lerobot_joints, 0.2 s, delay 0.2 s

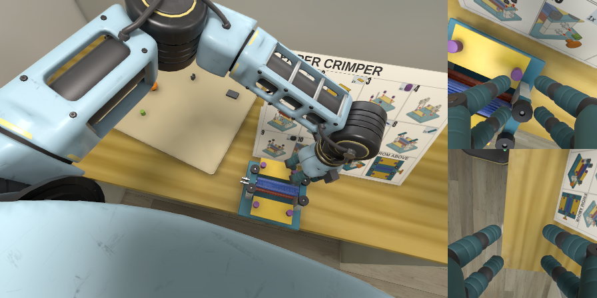R joints 101 91 -75 130 107 -110 28, 323 -343 305, 0 0 -100, 97 24 0, 40, tips 19 -28 131, 19 28 131, -19 28 131, -19 -28 132. L joints 96 -7 -110 92 -88 72 37, 353 -103 100, 7 4 -100, 49 -87 0, 22, tips 19 19 131, 19 -19 131, -19 -20 131, -19 20 131. Torso joints 758. Base. Head 19 63. Camera 113 18 597, 43 15 -89, 33 -94 0
{"right_j1.pos": 101.1, "right_j2.pos": 90.8, "right_j3.pos": -75.3, "right_j4.pos": 130.1, "right_j5.pos": 106.9, "right_j6.pos": -109.6, "right_j7.pos": 28.2, "right_grip.pos": 36, "right_thumb_x.pos": 18.6, "right_thumb_y.pos": -28.2, "right_thumb_z.pos": 131.1, "right_index_x.pos": 18.6, "right_index_y.pos": 27.8, "right_index_z.pos": 131.1, "right_middle_x.pos": -18.6, "right_middle_y.pos": 27.8, "right_middle_z.pos": 131.4, "right_ring_x.pos": -18.6, "right_ring_y.pos": -28.4, "right_ring_z.pos": 131.6, "left_j1.pos": 96.1, "left_j2.pos": -6.8, "left_j3.pos": -109.8, "left_j4.pos": 91.5, "left_j5.pos": -88.2, "left_j6.pos": 72.0, "left_j7.pos": 37.1, "left_grip.pos": 20, "left_thumb_x.pos": 18.7, "left_thumb_y.pos": 19.1, "left_thumb_z.pos": 131.3, "left_index_x.pos": 18.6, "left_index_y.pos": -19.2, "left_index_z.pos": 131.3, "left_middle_x.pos": -18.6, "left_middle_y.pos": -19.9, "left_middle_z.pos": 131.3, "left_ring_x.pos": -18.6, "left_ring_y.pos": 20.3, "left_ring_z.pos": 131.4, "t1.pos": 757.7, "forward.pos": 0.0, "left.pos": 0.0, "turn_left.pos": 0.0, "pan.pos": 19.3, "tilt.pos": 63.1}

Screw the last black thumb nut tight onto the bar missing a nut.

{"right_j1.pos": 101.0, "right_j2.pos": 90.8, "right_j3.pos": -75.4, "right_j4.pos": 130.2, "right_j5.pos": 106.9, "right_j6.pos": -109.6, "right_j7.pos": 28.2, "right_grip.pos": 35, "right_thumb_x.pos": 18.6, "right_thumb_y.pos": -28.2, "right_thumb_z.pos": 131.0, "right_index_x.pos": 18.6, "right_index_y.pos": 27.9, "right_index_z.pos": 131.0, "right_middle_x.pos": -18.6, "right_middle_y.pos": 27.9, "right_middle_z.pos": 131.3, "right_ring_x.pos": -18.6, "right_ring_y.pos": -28.5, "right_ring_z.pos": 131.6, "left_j1.pos": 96.0, "left_j2.pos": -6.9, "left_j3.pos": -110.1, "left_j4.pos": 91.4, "left_j5.pos": -87.0, "left_j6.pos": 72.9, "left_j7.pos": 55.6, "left_grip.pos": 2, "left_thumb_x.pos": 18.7, "left_thumb_y.pos": 9.2, "left_thumb_z.pos": 128.0, "left_index_x.pos": 18.6, "left_index_y.pos": -5.3, "left_index_z.pos": 126.2, "left_middle_x.pos": -18.6, "left_middle_y.pos": -5.8, "left_middle_z.pos": 126.3, "left_ring_x.pos": -18.6, "left_ring_y.pos": 6.3, "left_ring_z.pos": 126.5, "t1.pos": 758.1, "forward.pos": 0.0, "left.pos": 0.0, "turn_left.pos": 0.0, "pan.pos": 19.2, "tilt.pos": 63.1}
